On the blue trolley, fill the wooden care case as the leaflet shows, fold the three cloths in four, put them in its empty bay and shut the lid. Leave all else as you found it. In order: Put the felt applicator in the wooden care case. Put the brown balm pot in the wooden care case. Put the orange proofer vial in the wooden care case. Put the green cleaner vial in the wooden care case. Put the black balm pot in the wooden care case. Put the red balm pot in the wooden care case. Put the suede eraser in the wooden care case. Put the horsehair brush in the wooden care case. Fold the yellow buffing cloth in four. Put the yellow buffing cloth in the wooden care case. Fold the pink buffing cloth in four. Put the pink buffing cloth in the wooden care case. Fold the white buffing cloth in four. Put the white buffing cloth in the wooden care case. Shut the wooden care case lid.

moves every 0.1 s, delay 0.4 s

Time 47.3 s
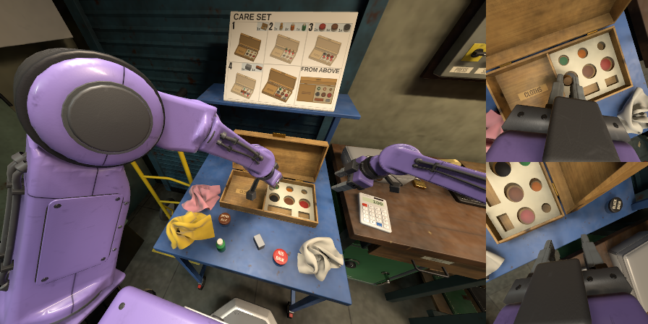C544 R589621351476589539540473587054e618549250 L532622348534587536573500431017e469517285

Le483504516
Le482505518
R500500500500500500497 Le480507520
R501500507502496499500 L510500502500498500500e492510517
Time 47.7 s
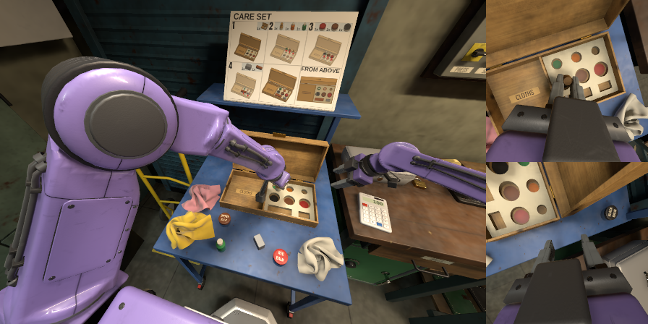C544 R590621352474588540537471588054e619550251 L534622348534587537574500432017e468518288

R503503519504489499500 L526503504500496500500e513514512
R506505529506484500500 L542505506500494500500e531519506
R508506535508481500500 L550507506500493500500e540522502
R509507535509481500500 L552508506500493500500e541525500
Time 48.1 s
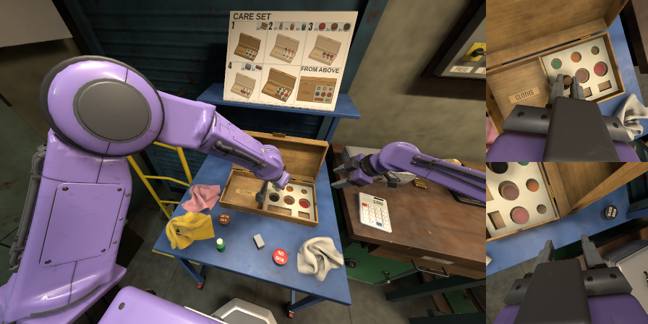C544 R590621353474588540536471588054e619550251 L535622348534587537574500433017e462520294

R507505535509480500494 L551507505501493499500e539528502
R505504531508483500500 L545505504501494499500e531529505
R504504526506486500500 L537504503501495499500e522527507
R503503517504491500500 L525503502e513521507
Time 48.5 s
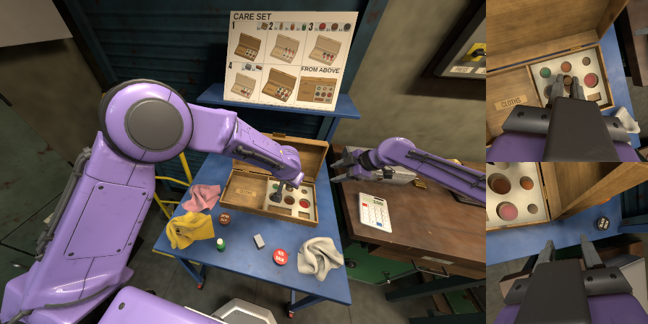C544 R592623363466585540518464592051e616558259 L549624350530587539579500438017e472528296

L513501501
hold
R499499500 L500499500500500500500
hold
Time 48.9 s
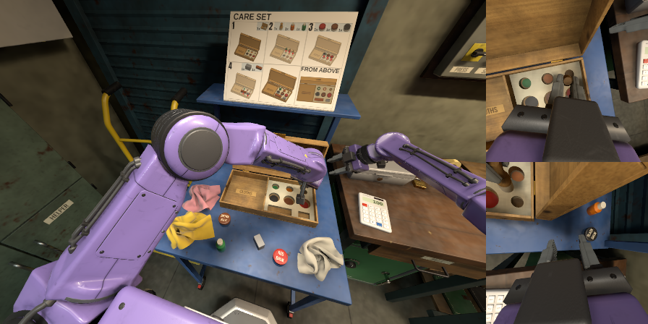C544 R594624372459582539501457590045e611566268 L563626351528587541582500443017e481537297

L500500500
hold
L500500500
L500502501
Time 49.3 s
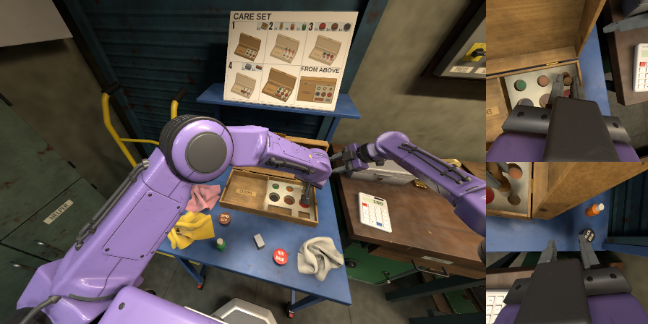C544 R594624373459582540500456590045e611567269 L564626352528587541583500444017e482538298

L500504502e500505505
L502508504e500509507
L502511504e500512509
L502514504e501513508
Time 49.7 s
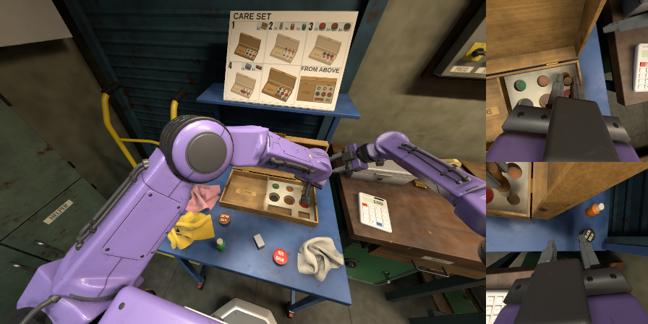C544 R594624373459582540500456590045e611567269 L564626352528587541583500444017e482538298

L501515502e501512508
L501512501e500510507
L500509500e499507505
R500500500 Le499505504
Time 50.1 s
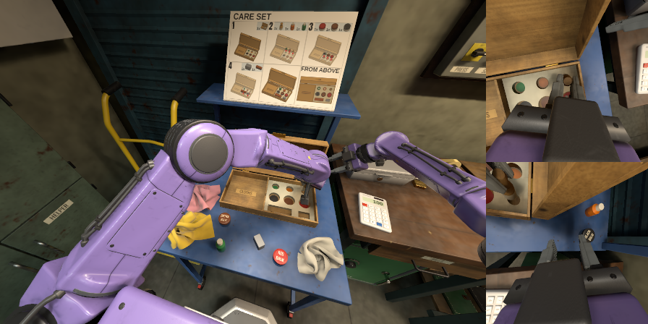C544 R594624373459582540500456590045e611567268 L565629353528587541583500444017e482541301

hold
hold
hold
L500501500
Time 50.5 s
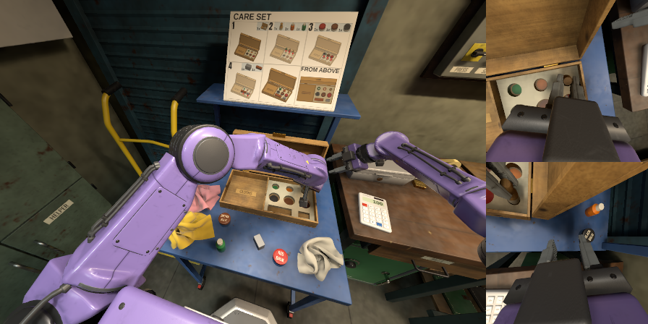C544 R594624373459582540500456590045e611567268 L565633353528587541583500444017e482544303

L500502500
L500504500
L500506500e499505503
L500507500e498507505
L500507500e498508506
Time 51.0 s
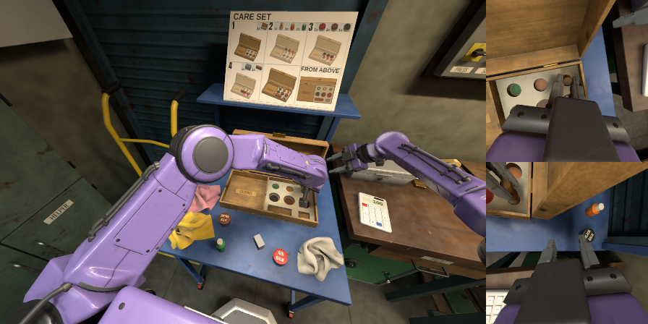C544 R594624373459582540500456590045e611567269 L565633353528587541583500444017e482545303

L499506500
hold
L500503499
hold
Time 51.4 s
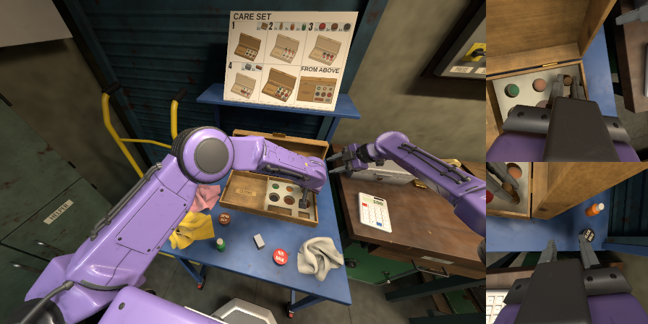C544 R594624373459582540500456590045e611567268 L565635353528587541583500444017e481547304

hold
L499502500
hold
hold
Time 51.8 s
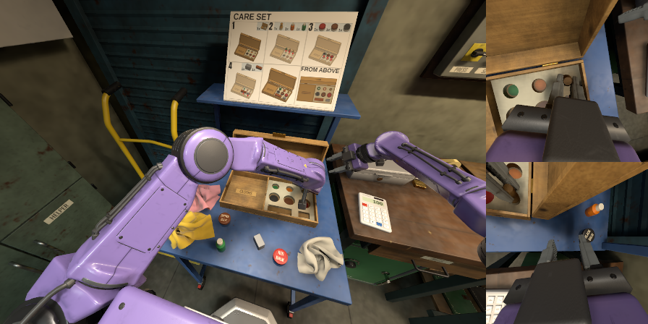C544 R594624373459582540500456590045e611567269 L565636353528586542583500444017e481547305

L499501500500500500513
hold
hold
L500500500
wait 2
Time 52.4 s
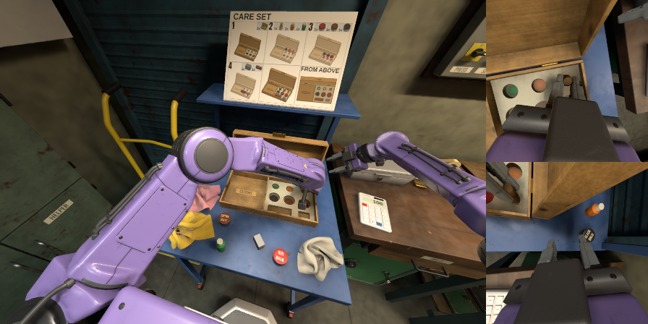C544 R594624373459582540500456590045e611567269 L565636353529586542583500444017e481547305

L500500500
hold
hold
hold
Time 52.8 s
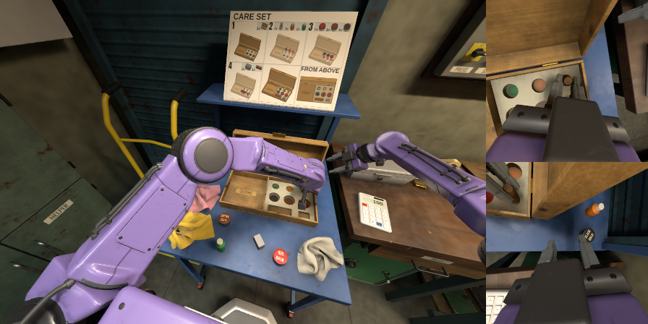C544 R594624373459582540500456590045e611567269 L565636353529586542583500444030e481547305

L498492497
L495484494500500500503
L488474488
L481470484499499501500
L471474480e475466493
L462483478498499501500
L455491477498499502500
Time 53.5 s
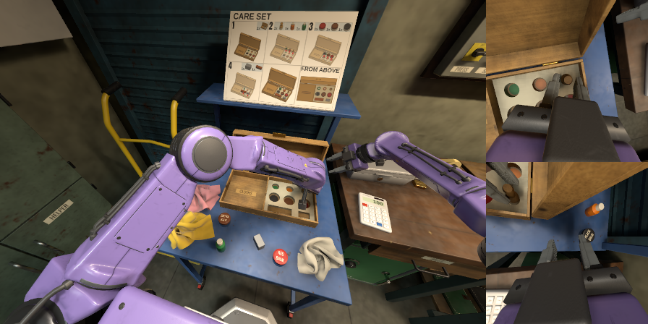C544 R594624373459582540500456590045e611567268 L564633352529586542583500444033e479543303

L452495476497499502500
L450497476497499502500
L450498476497498502503e469474487
L449498476497498502500e468476486
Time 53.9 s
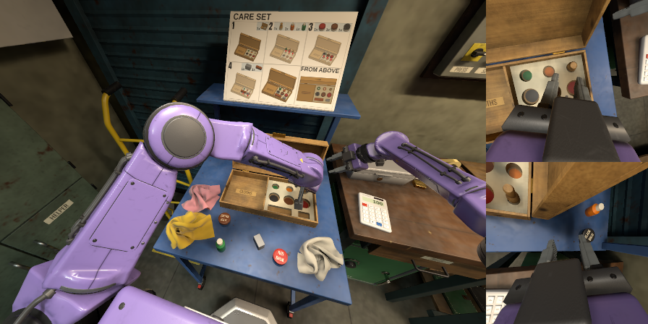C544 R594624373459582540500456590045e611567269 L555625345528587541583500444033e471531301

L450498475497498502500e468478485
L450498476e467479484
L450498476497499502500
L450498476497499502500
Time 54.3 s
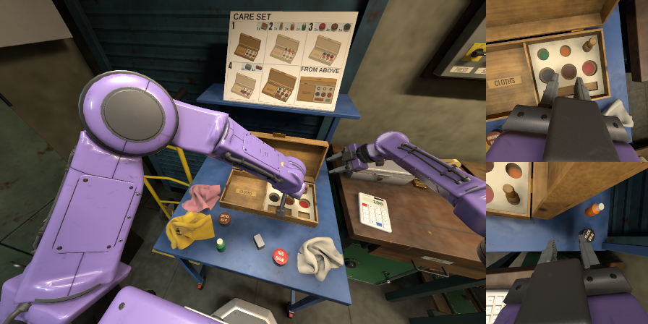C544 R594624373459582540500456590045e611567269 L538624338525589539584500446036e461522296

L450498475497498502500
L451499473497498502500
L452501471497498502500e466489481
L455503468497498502500e462495488
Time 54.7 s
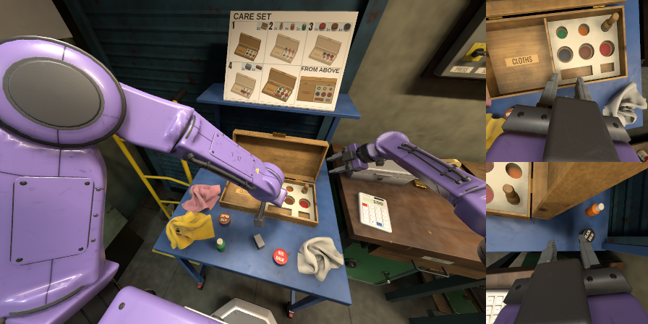C544 R594624373459582540500456590045e611567269 L522623330524590537585500447036e449515290

L460505469497498503503e460501497
L473505478e470504501
L486503489e484504503
Le494502502
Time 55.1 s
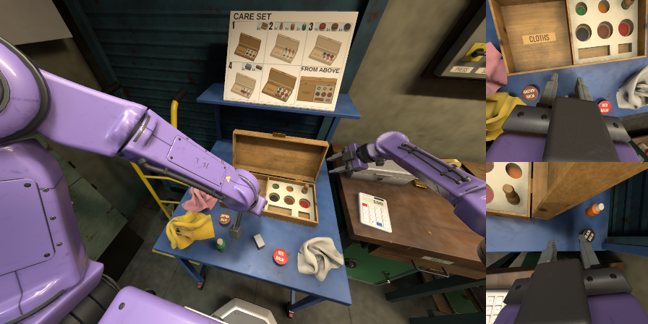C544 R594624373459582540500456590045e611567269 L505623321521591535586499448036e438511284

hold
hold
hold
hold
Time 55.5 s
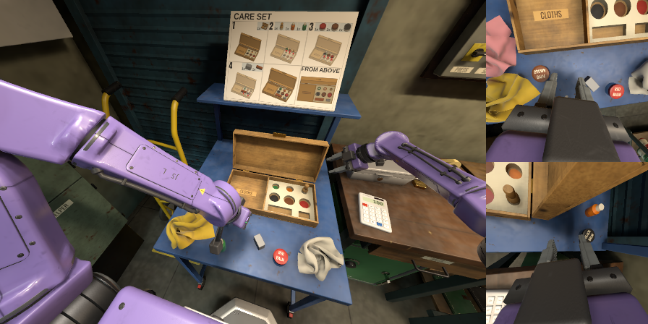C544 R594624373459582540500456590045e611567268 L497624314519592533586500450039e431512284

L499501500499503501500
L498502501499507502503
L496503502498512503500
L494504504498515504503
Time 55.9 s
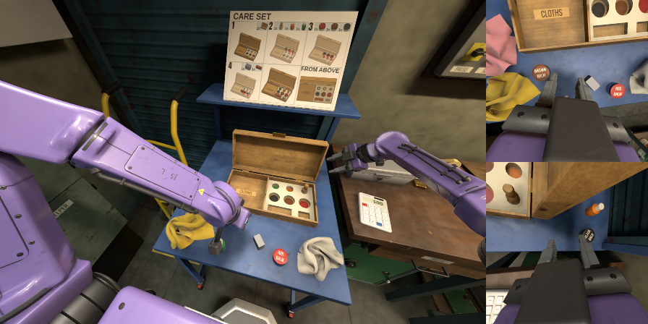C544 R594624373459582540500456590045e611567269 L497624314519593533586500450039e430512284

L493505504498518505500
L492506504498519506500
L493506504498520506500
L493506504497520506505
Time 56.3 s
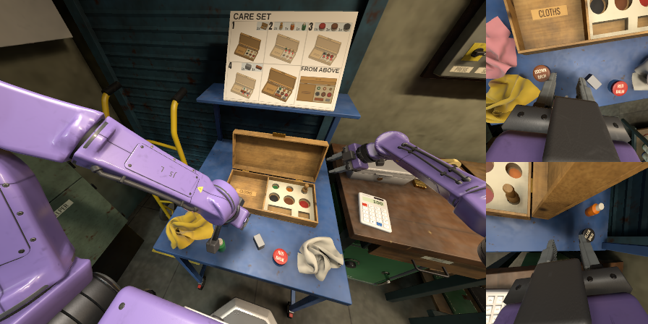C544 R594624373459582540500456590045e611567269 L496625314519593530582501442044e426514287

L493505504497520506500
L493505504497519506500
L493505505498519506500e486517513
L493506504498519506504
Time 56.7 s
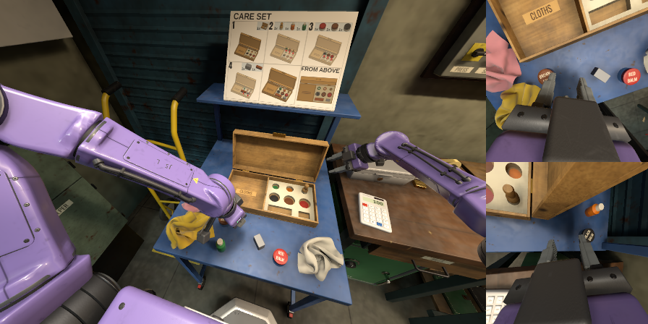C544 R594624373459582540500456590045e611567268 L494627315519595523566505425049e420520292

L492506504498520506500
L492506504498520506500
L492505504497520506500
L492505505498519506505
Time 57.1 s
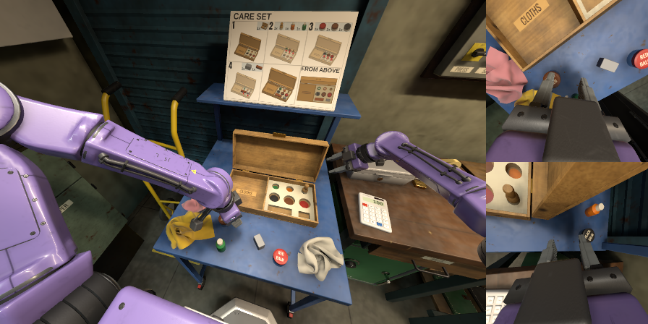C544 R594624373459582540500456590045e611567268 L491628317517597516547506412053e415526297

L492505505497519506500
L492505505498519506500
L492505505497520505500e496513509
L492505505498519505505e497512508
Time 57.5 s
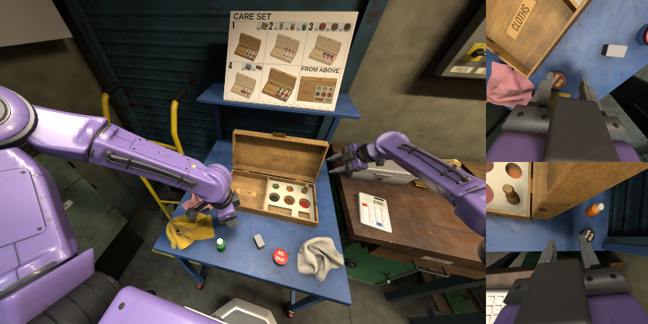C544 R594624373459582540500456590045e611567268 L489630318513599509525506403058e413530300

L492505505498519506500e498512508
L492506504498519506500e501509507
L493508504498517505500
L495511503498514504500
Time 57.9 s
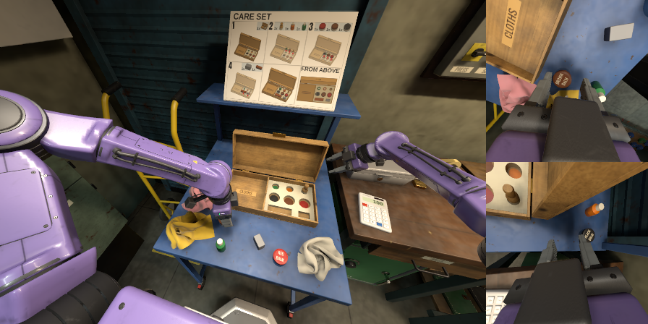C544 R594624373459582540500456590045e611567269 L486632320508600504502504400063e411534302

L497512502
L498512501
L499508500500502501500
hold
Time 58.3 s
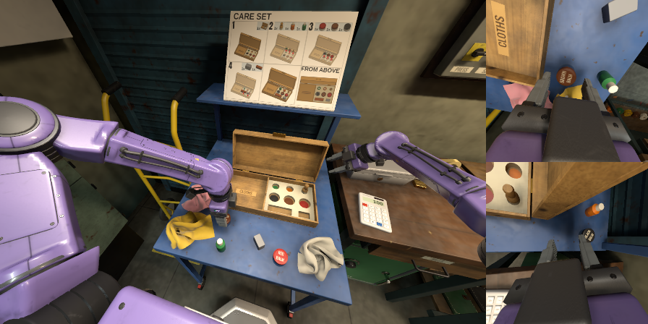C544 R594624373459582540500456590045e611567268 L483634322502600501481501402063e412537305

L500501500500500500500
L500500500
hold
hold
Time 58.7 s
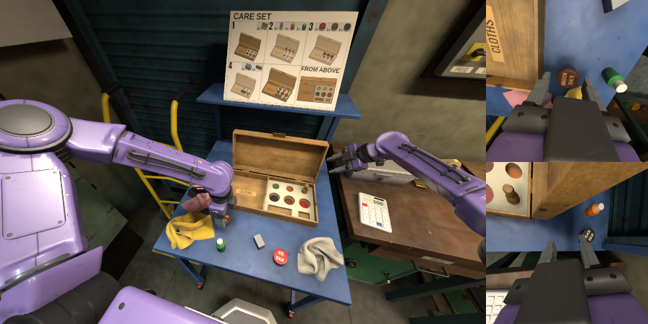C544 R594624373459582540500456590045e611567268 L483638322500600500475500403063e414538306

L500502500
L500504500
L500507499
L500510499500500500497
